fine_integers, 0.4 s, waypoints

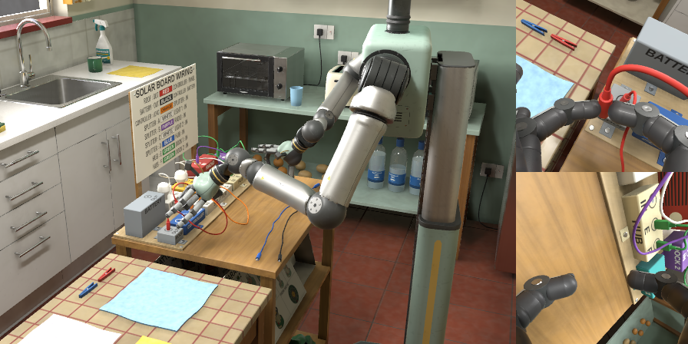R 456 -252 100, 63 -17 -76, 69 -31 65, 42, tips 0 -31 129, 23 101 130, 0 29 131, -23 102 129. L 646 205 149, 76 15 -63, 25 -96 8, 5, tips 0 15 129, 23 -77 145, 0 -9 131, -23 -78 145. Base. Camera 21 1805 947, 21 -90 -37, -97 -23 1
45577,-25189,9990,21038,14154,6200,4170,0,-3071,12928,2303,10123,13044,0,2869,13092,-2303,10243,12885,64573,20469,14912,-27728,-4122,-13308,547,0,1459,12912,2303,-7723,14499,0,-859,13109,-2303,-7799,14514,0,0,0

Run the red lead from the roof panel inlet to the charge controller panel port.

42817,-28135,10752,20541,14110,3813,3269,0,-2472,12928,2303,10223,12944,0,2269,13092,-2303,10163,12959,67162,13415,14366,-27366,-5693,-11945,0,0,759,12612,2303,-7730,14494,0,194,12453,-2303,-7754,14503,-5,-3,2
